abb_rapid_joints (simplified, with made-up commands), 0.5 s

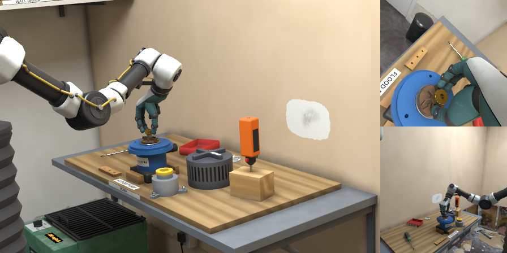R joints 42 20 71 51 -99 -62, 567 -294 177, 0 0 -100, 43 90 0, 32, tips 15 23 124, 24 70 125, 6 71 126, -10 40 60, -22 39 54. Torso joints 449. Base. Camera -1124 -1270 640, 87 43 -23, 43 -90 -7
MoveAbsJ [42.1,20.1,70.9,51.3,-98.7,-61.5], v10, fine, tool0;
g_MoveTo 32.0;
Set_thumb [15.1,23.2,124.1];
Set_index [23.6,69.7,125.1];
Set_middle [6.3,70.6,125.6];
Set_ring [-10.0,40.0,60.4];
Set_little [-21.5,39.2,54.4];
Set_torso [449.0];
Set_base [0.0,0.0,0.0];

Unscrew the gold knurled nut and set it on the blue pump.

MoveAbsJ [27.1,10.6,93.3,11.3,-83.5,-0.4], v400, fine, tool0;
g_MoveTo 32.3;
Set_thumb [15.2,23.1,124.4];
Set_index [23.6,69.7,125.0];
Set_middle [6.3,70.4,125.6];
Set_ring [-10.0,39.9,64.9];
Set_little [-21.2,38.9,58.8];
Set_base [0.0,0.2,0.0];
